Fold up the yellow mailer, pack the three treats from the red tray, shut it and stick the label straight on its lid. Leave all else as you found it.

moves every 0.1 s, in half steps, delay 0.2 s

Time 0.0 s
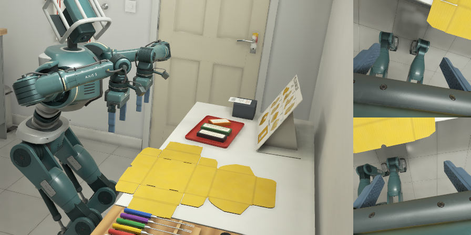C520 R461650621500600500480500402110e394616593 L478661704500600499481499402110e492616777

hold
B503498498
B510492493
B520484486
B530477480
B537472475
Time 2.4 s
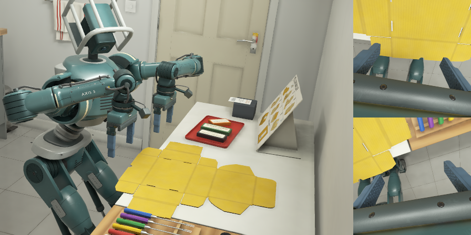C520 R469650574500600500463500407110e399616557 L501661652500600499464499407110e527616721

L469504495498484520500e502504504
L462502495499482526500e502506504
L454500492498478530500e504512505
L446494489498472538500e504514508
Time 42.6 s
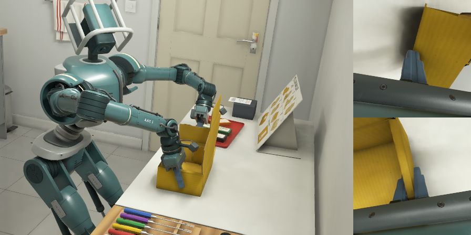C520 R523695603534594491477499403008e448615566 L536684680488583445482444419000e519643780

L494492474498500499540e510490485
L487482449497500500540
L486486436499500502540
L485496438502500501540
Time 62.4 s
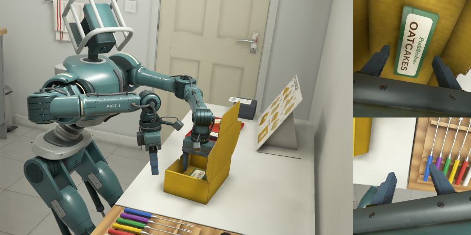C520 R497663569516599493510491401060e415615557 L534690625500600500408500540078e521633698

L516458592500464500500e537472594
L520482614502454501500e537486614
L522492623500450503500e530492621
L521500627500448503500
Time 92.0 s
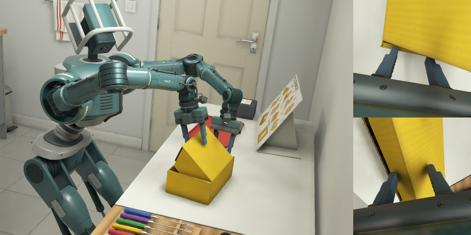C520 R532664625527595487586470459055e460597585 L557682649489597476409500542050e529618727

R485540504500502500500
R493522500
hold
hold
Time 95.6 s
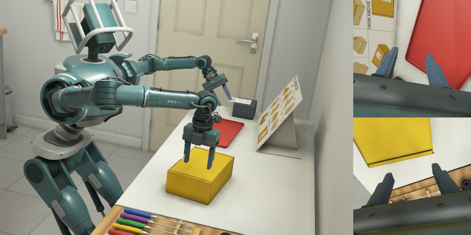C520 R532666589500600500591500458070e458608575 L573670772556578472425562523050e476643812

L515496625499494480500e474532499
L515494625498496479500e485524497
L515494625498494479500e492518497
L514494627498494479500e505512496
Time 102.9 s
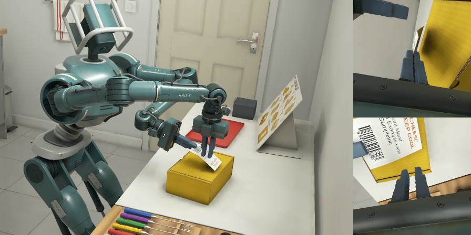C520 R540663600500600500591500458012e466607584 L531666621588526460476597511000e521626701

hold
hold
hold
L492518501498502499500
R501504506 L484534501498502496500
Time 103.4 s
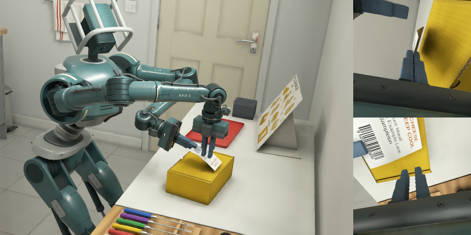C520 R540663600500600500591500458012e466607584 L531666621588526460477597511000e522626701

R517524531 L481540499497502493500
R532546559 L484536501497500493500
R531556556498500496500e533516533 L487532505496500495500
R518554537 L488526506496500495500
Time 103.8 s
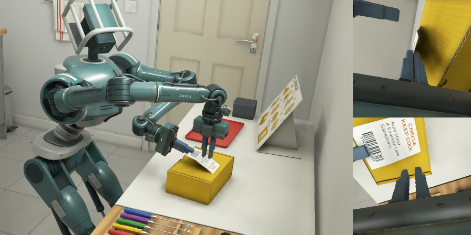C520 R541665603500600500591500458012e468608585 L528671621588523459479597510000e521630699

R507552515500502497500 L490514503
R502550504 L497504500501500498500
R500532500
hold
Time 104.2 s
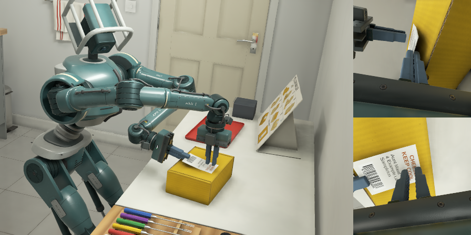C520 R545677612502600499591498458012e473613590 L525677622589519459483598508000e520634697

hold
L497496500500500500516
L492490504
L467488516
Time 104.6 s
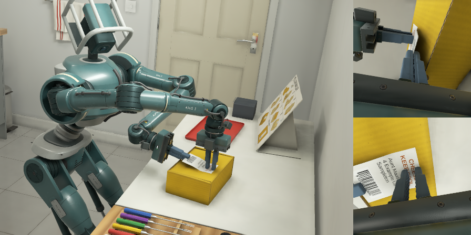C520 R546680612503600499590497457012e473614589 L526677622589519458483598508000e520634697

R498506499e503504500 L442490530e492494487
R500496497e499494502 L461492541
R494486501e494488498 L493492549
R467484516e478478482 L508490555
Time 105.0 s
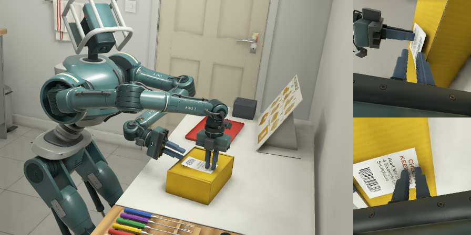C520 R545680612502600499590497457012e473614589 L519675625589519458483598508016e519633696

R442492528 L506490551
R455510519 L503494531
R485522507
R497518500
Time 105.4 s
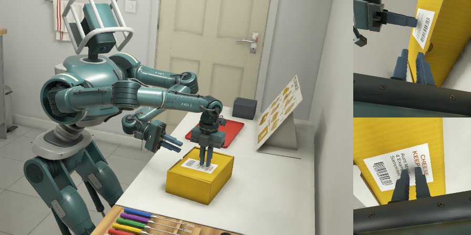C520 R539678615502600499590498457012e469610586 L518673636589519458483598508016e522631702

R500504500
R500494500
R495482504
R467482516
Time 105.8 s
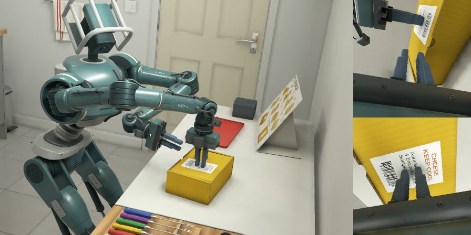C520 R537680616503600499590497457012e469611585 L518672637589519458483598508016e523631703

R442494528e472476480
R456512518e480486486 L500500500
R484524506
R499520502
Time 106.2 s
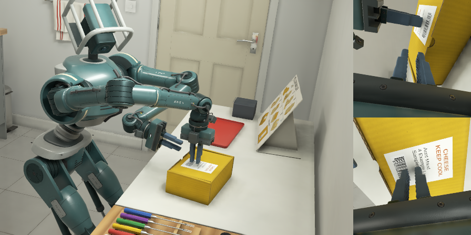C520 R530678619502600499590497457012e465608583 L518673637589519458483598508016e523631703

R502502501
R502480501
R502458501
R500466500
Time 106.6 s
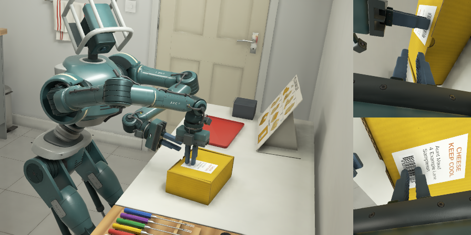C520 R528680620502600499590497457012e465608582 L518673637589519458483598508016e523631703

R500486500
hold
hold
R492472480500500500540 L526494533502500504540
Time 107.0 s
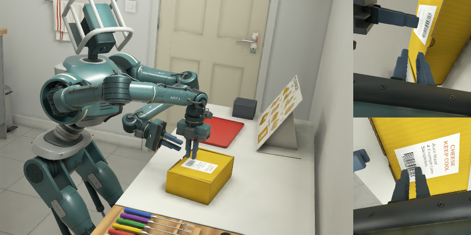C520 R528674620502600499590498457012e464606582 L519673637589519458483598508016e523631703

R485446455500500500540e464478478 L552486566504500508540
R475444434500500500540e451478468 L564482579505500511540
R467460421500500503534e446490462 L563484578505500511532
R463472413e444500458 L561484577505500511500
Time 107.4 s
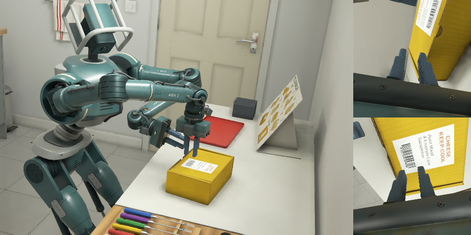C520 R527669615502600499590498457026e460604580 L524671644588522459480598509027e527628712

R464476412e444502461 L559482576505500511500
R464476409500500503500e445506464 L561482577503498510500
R466478415e452506471 L557484572504498508500
R479488446 L535490544504500505500
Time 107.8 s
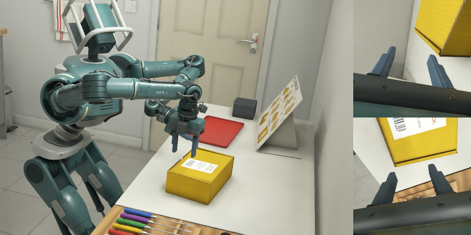C520 R519661597501600500590499457060e448603571 L537667661586530459473595513059e530620739

R493496483 L511498515
hold
L500500500
hold
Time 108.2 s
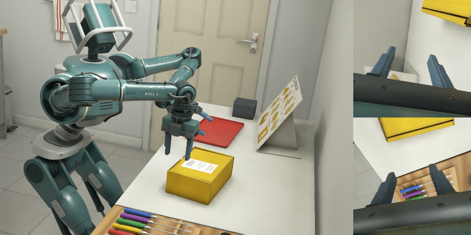C520 R514658585500600500590500457060e441604567 L545665671585534460469594515059e527617755

hold
hold
hold
hold
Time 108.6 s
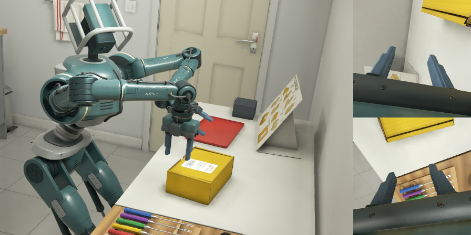C520 R514658585500600500590500457060e441604567 L545665671585534460469594515059e527617755

hold
hold
hold
hold
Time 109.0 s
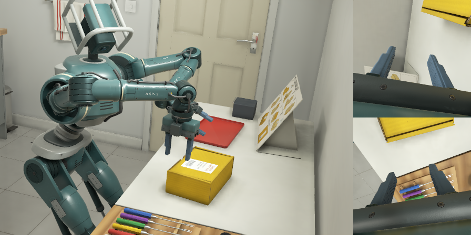C520 R514658585500600500590500457060e441604567 L545665671585534460469594515059e527617755

hold
hold
hold
hold
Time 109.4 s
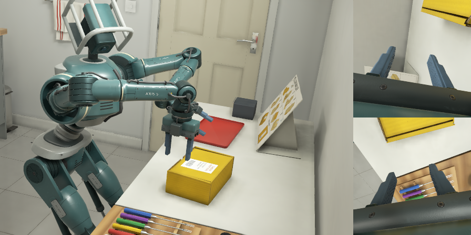C520 R514658585500600500590500457060e441604567 L545665671585534460469594515059e527617755

done
